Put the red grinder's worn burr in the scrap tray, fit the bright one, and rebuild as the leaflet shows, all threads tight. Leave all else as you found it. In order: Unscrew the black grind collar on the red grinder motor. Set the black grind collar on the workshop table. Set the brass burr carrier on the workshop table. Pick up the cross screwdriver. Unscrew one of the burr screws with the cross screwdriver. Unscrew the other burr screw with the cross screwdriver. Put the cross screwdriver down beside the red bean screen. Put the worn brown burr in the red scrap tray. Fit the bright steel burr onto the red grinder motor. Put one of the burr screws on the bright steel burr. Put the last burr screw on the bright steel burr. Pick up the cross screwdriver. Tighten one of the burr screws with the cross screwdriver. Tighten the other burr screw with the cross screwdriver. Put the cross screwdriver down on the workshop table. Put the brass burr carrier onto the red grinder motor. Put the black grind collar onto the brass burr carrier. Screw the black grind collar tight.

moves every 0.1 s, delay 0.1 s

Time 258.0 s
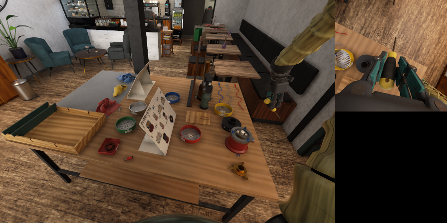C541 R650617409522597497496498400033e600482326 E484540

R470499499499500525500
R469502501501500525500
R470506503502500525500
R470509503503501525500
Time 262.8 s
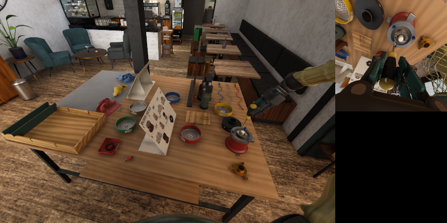C541 R628629406448585503496501400033e647506309 E484540

R504502501
R502500500
hold
hold
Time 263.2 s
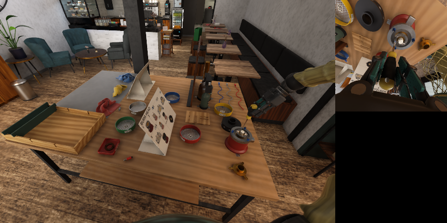C541 R629630406448585503496500400033e646507309 E484540

R497498499
hold
hold
R496499499
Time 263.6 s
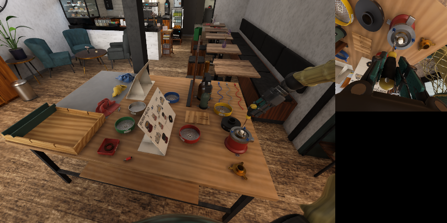C541 R627630406448585502496500400033e643507308 E484540

R496501499
R496502498
R496503498
R496504499
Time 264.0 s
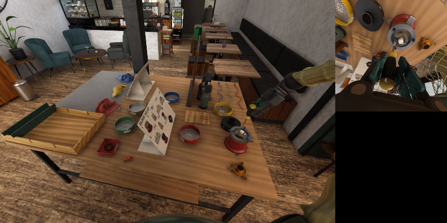C541 R626631406448586503496501400033e643506308 E484540

R496506499
R497507499
R499508499
hold
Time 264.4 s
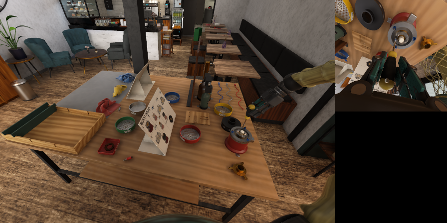C541 R626631406448586503496502400033e645507309 E484540

hold
hold
R503505500499500492500
R502502500499500482500
